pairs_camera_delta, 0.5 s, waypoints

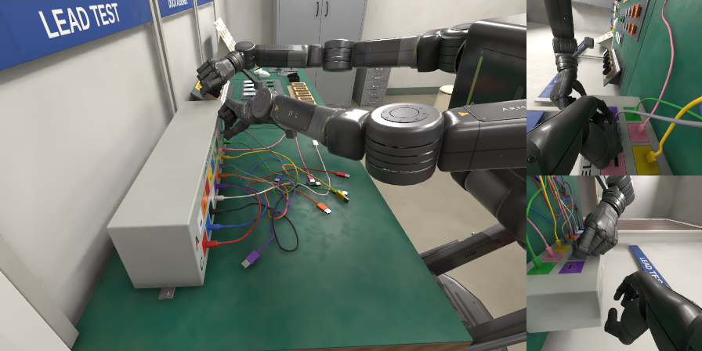R -190 -243 819, -78 62 4, 12 21 -97, 6, tips 17 31 106, 18 62 108, 6 43 74, -10 40 66, -21 39 59. L -114 -121 788, -71 52 47, 7 72 -69, 3, tips 17 -36 105, 19 -62 108, 7 -45 63, -10 -43 56, -22 -42 51. Base. Camera 431, -2 -83 -56

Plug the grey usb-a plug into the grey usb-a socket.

R: position x=-1 y=+1 z=+0 rotation rx=+0.0 ry=+0.0 rz=-0.1 grip=-1 thumb thumb_x=+0 thumb_y=-1 thumb_z=+0 index index_x=+0 index_y=+0 index_z=+0 middle middle_x=+0 middle_y=+0 middle_z=+0 ring ring_x=+0 ring_y=+0 ring_z=+0 little little_x=+0 little_y=+0 little_z=+0 | L: position x=-7 y=+2 z=-1 rotation rx=+0.3 ry=-1.5 rz=+1.1 grip=-3 thumb thumb_x=+5 thumb_y=-27 thumb_z=-18 index index_x=+7 index_y=+32 index_z=-27 middle middle_x=+0 middle_y=+0 middle_z=+0 ring ring_x=+0 ring_y=+0 ring_z=+0 little little_x=+0 little_y=+1 little_z=+0 | base forward=+0 left=+0 turn_left=+0.0
